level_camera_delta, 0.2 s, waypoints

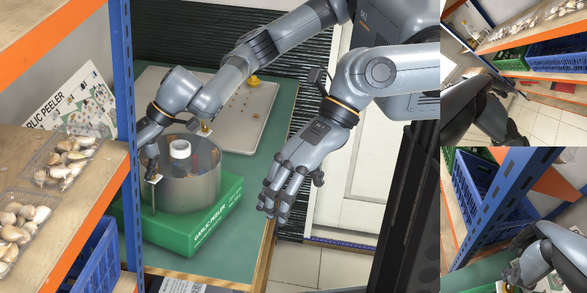R -155 752 1037, 0 100 -1, -92 0 -39, 31, tips 18 24 123, 26 72 125, 6 72 125, -13 40 67. L 138 573 756, 0 100 1, 77 -1 64, 96, tips 17 13 122, 29 -106 123, 6 -107 125, -18 -107 121. Base. Camera 958, 2 54 84, 100 -3 0

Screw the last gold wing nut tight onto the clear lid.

R490500511500500500485t495513497i499500500m500501500r500500500 L498500500500500500500 B500500500
